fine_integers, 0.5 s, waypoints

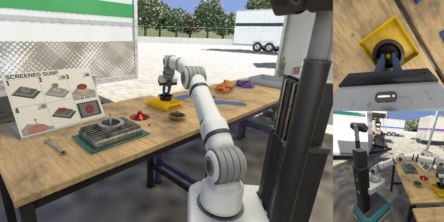R 319 -734 99, 11 -33 -94, -94 -33 1, 19. Base. Camera 213 685 461, 7 -94 -32, -100 -8 3
31938,-73374,9879,23666,-16723,4206,1897,0,0,0

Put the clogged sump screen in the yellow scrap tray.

31702,-73407,5637,23668,-16720,4205,0,-51,1,-1
